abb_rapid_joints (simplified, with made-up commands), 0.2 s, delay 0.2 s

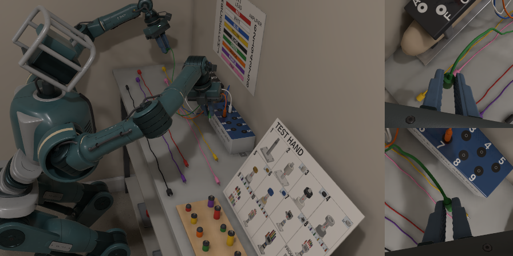R joints 132 30 -114 85 -65 77 -5, 539 -141 151, 32 9 -94, 77 -61 20, 10. L joints 116 56 -89 69 -75 91 -46, 560 377 166, 36 -25 -90, -85 -48 -21, 16. Torso joints 142. Base. Camera -38 -1301 951, 34 76 -56, 93 -38 5
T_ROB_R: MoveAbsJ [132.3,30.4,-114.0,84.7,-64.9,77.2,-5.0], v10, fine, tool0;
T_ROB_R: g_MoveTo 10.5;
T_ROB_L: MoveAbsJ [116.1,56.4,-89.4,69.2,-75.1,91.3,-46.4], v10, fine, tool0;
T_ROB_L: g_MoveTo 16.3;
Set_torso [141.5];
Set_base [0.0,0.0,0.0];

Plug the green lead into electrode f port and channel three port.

T_ROB_R: MoveAbsJ [127.8,32.1,-112.4,82.4,-68.9,62.5,3.2], v150, fine, tool0;
T_ROB_R: g_MoveTo 0.2;
T_ROB_L: MoveAbsJ [110.9,56.0,-85.4,69.0,-70.6,77.1,-36.9], v150, fine, tool0;
T_ROB_L: g_MoveTo 0.2;
